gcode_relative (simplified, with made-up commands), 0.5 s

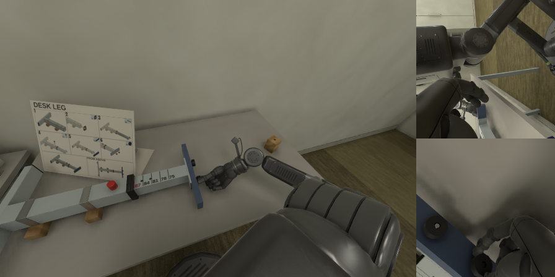R 328 -221 58, 32 95 2, 13 -3 -99, 5, tips 1 33 125, 29 62 126, 7 44 70, -10 42 62, -22 41 57. L 215 391 174, 49 -57 -66, 77 64 1, 81, tips 15 2 124, 23 -94 125, 6 -95 125, -10 -41 66, -22 -40 59. Base. Head -37 42. Camera 77 -50 579, 56 -45 -70, -61 -79 3

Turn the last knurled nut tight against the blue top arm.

T1 G91 G1 X0.0 Y0.0 Z0.0 A0.0 B0.0 C0.0 S0.0
T1 M100 (thumb) 8.3 -1.8 -3.1
T1 M100 (index) -6.9 2.1 -0.3
T2 G91 G1 X0.0 Y0.0 Z0.0 A0.0 B0.0 C0.0 S81.6
